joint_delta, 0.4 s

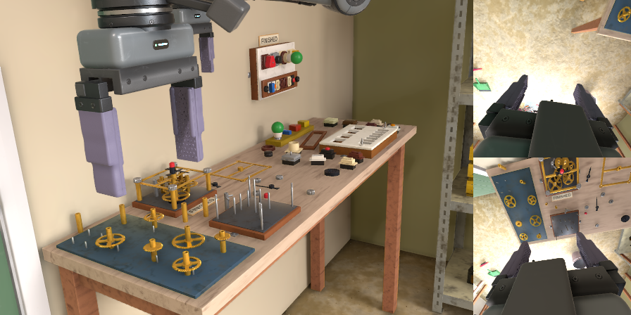R joints 17 -6 -54 90 36 -108 19, 386 69 342, 0 0 -100, 0 -100 0, 94. L joints -11 112 -81 121 3 -10 93, 46 540 324, 0 0 -100, 0 -100 0, 94. Torso joints 786. Base. Camera -260 836 455, 55 -78 -30, -82 -56 -6

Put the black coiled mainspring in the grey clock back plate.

R502501499505498494503500 L501506499505501502500500 T486
